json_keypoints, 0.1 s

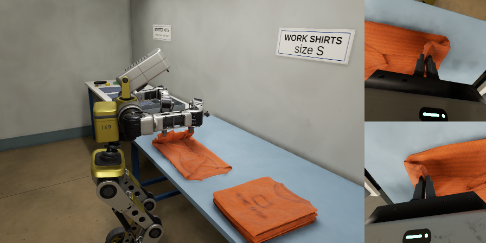R 433 170 94, -8 33 -94, 20 -92 -34, 5. L 258 141 97, -4 14 -99, -22 97 14, 8. Base. Camera -38 -1323 724, 25 90 -34, 96 -26 2
{"right": {"points": [442.4, 129.8, 206.5, 430.6, 181.5, 98.1, 435.7, 158.4, 89.5]}, "left": {"points": [262.4, 124.6, 215.8, 255.0, 154.6, 99.0, 261.1, 127.7, 95.1]}, "base": [0.0, 0.0, 0.000]}

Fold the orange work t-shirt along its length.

{"right": {"points": [440.1, 138.4, 206.5, 427.4, 189.4, 98.0, 432.8, 167.1, 89.6]}, "left": {"points": [260.2, 128.9, 215.8, 252.3, 158.6, 99.0, 258.9, 131.8, 95.1]}, "base": [0.0, 0.0, -0.013]}
